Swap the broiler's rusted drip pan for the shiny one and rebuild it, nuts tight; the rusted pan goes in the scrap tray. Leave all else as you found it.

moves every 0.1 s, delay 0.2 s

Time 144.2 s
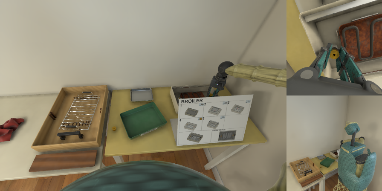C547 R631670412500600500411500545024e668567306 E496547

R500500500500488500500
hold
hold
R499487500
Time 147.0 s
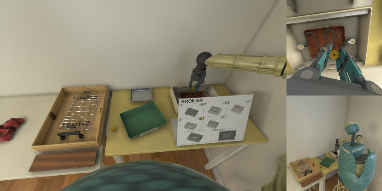C547 R589654410500600500406500534024e659558318 E496547

R447505494500515500500
R447504494500515500500
R447505495500515500500
R448508495500515501500
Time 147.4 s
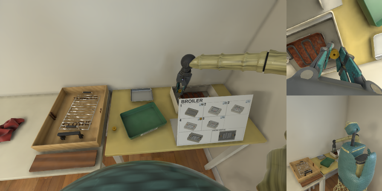C547 R566656408501600500416501555024e649556329 E496547

R451514494500514501500e473506523
R463527495501511500500
R476540497501507500500
R488545499
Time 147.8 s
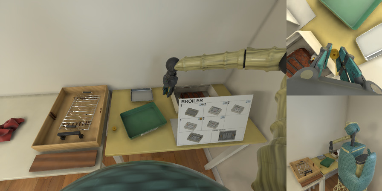C547 R544661406500600500430500571024e636555341 E496547

R497543500500501501500
R501533500
R501522499
R500514499
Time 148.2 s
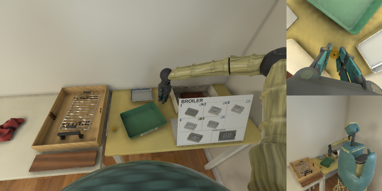C547 R540680405500600499434500575024e628563347 E496547

R500510500
R500505500
R500502500500500500513
hold
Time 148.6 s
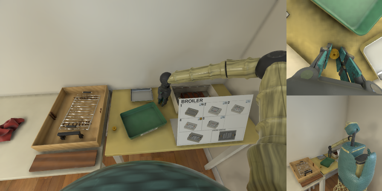C547 R540685405500600500433500575024e627567348 E496547

hold
hold
R500499499
hold
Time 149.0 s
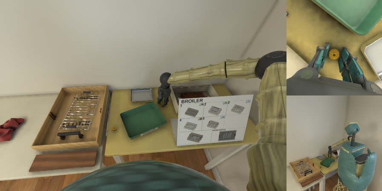C547 R540686405500600500433500575038e627568348 E496547

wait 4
R500500500
hold
hold
hold
R500487499
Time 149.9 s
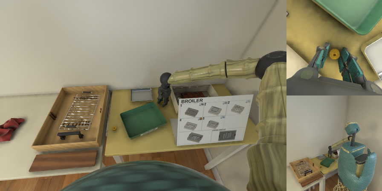C547 R540686405500600500433500575038e627568348 E496547

R500472500
R500459500501501500500e511482491
R503453500501504500505
R513453501501514500500
R523458503503524500514
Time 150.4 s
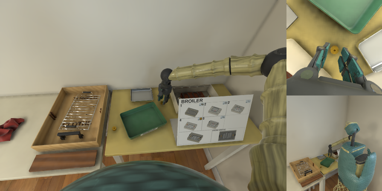C547 R540676405500600501434499575038e630563346 E496547

R534470503504535501500
R542481503505543503511
R545490504506546504500e535501469
R545495504506547505509
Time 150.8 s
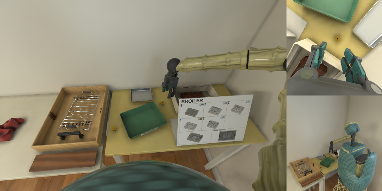C547 R550658406500600505463495593055e639554338 E496547

R544497504506547506500
R544496504506546507510
R544496503506546508500
R544496504506546510510
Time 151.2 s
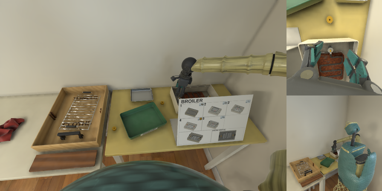C547 R569655408498599515531486594074e653555324 E496547

R545497504505546511500e525513468
R543500503505544511507e523516469
R537511503505537510500
R528521502504528508500
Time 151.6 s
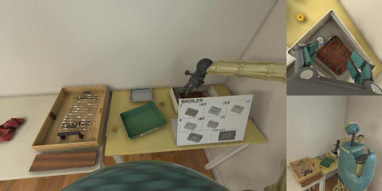C547 R589654410497597525586490550094e665558310 E496547

R515524501502516505500
R504520501501506501500
R500511500
hold
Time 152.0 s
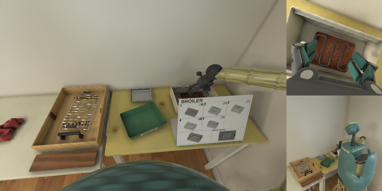C547 R601661411497595531600500510101e670564303 E496547

R499499499
hold
hold
hold
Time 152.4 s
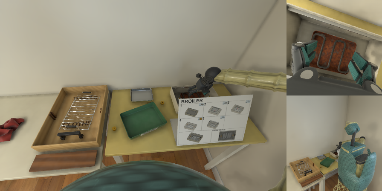C547 R601664411498595531600500509101e670565304 E496547

hold
Re499496501
Re496487504
R498500500e493479507
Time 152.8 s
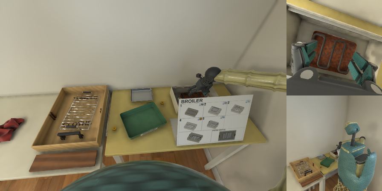C547 R601664411498595531600500509101e670565303 E496547

Re491476509
Re490474509
Re489473509
Re488473509
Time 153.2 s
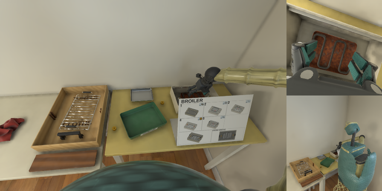C547 R601664411498595531600500509101e667557306 E496547

Re486472510
Re484471511
Re481469512
Re479470513
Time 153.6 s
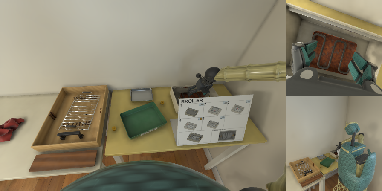C547 R601664411497595531600500509101e662546310 E496547

Re478471513
Re475470514
R500499500500500500500e473470514
Re472472514
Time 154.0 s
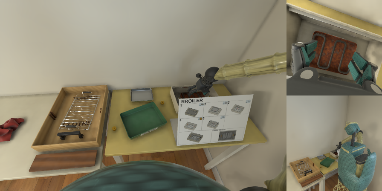C547 R601664411497595531600500509101e654533315 E496547

Re470473515
Re468475515
R499499500e468477515
Re468479514
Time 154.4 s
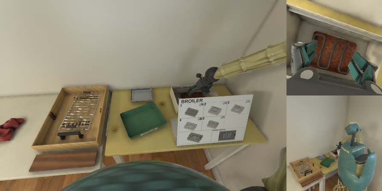C547 R601664411497595531600500509101e642521321 E496547

Re469482513
Re471485512
Re473487511
R500499500e476489509
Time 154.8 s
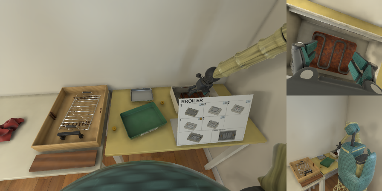C547 R601664411497595531600500509101e628512327 E496547

Re484494506
hold
hold
R499501500
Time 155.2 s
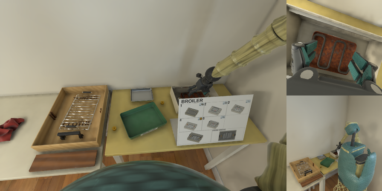C547 R601664411497595531600500509101e619507331 E496547

R498508503
R497515505500501500500
R498517506
R499515506
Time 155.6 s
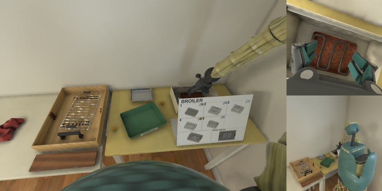C547 R601666412497595531600500509101e618508332 E496547

R499513503
R499511503
hold
hold
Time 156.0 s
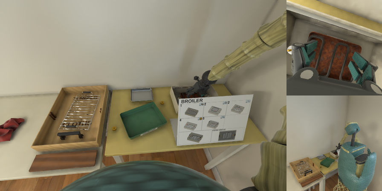C547 R600673414497595531600500508101e615513337 E496547

R500499499
R500500499500500500460
R500500500500500500460
R499500500500500500460
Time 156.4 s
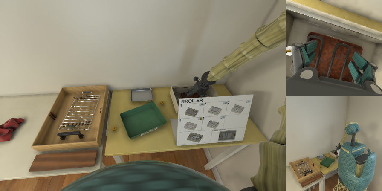C547 R600674414497595531600500508101e614515339 E496547

R499500499500500500460
R499500500500500500490
R500500500500500500490
R500500500500500500490
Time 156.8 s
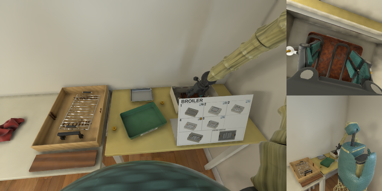C547 R600674414497595531600500508087e615515338 E496547

hold
hold
hold
hold
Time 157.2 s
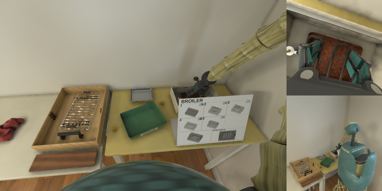C547 R601674414497595531600500508087e615515338 E496547

hold
hold
hold
R499486500
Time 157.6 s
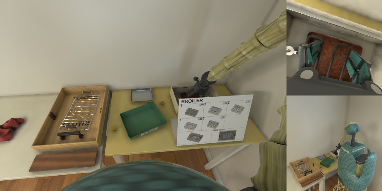C547 R601674414498595531600500508087e614515339 E496547

R499473500
R501462500500502500500
R504459500499504500500e517481475
R512469502498509501500e516488480
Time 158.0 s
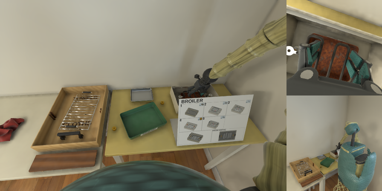C547 R601667414497595531600500508087e617512335 E496547

R521484504497515501500
R527494505497517501500
R528496505497518501500
R527495503497518501500
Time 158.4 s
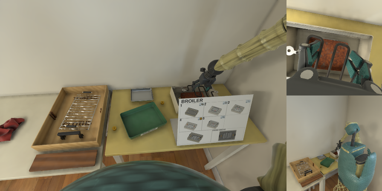C547 R608656415501596528600501491087e623506327 E496547

R526494503498518500500
R526495504498518499500
R526496504498518499500
R527496504498518500500e494500504
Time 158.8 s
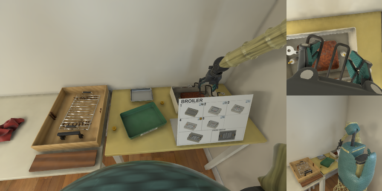C547 R620655417507597524594502465087e625507326 E496547

R527496503499518500500e494500505
R527495503499518499500
R526495503499518498500
R526496503499518498500
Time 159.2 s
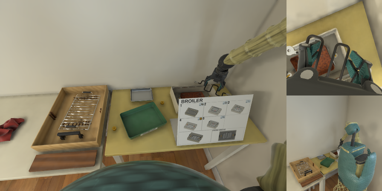C547 R631654419512597519581501441087e623508328 E496547

R526495504500517498500
R527495504500517498500
R527495503500518498500
R526495504501518498500
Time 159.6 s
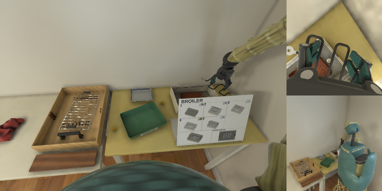C547 R642653420518597514564499424087e621509330 E496547

R526495504501518498500
R526496503501518497500
R526499503501518497500e502512506
R526509504501517497500
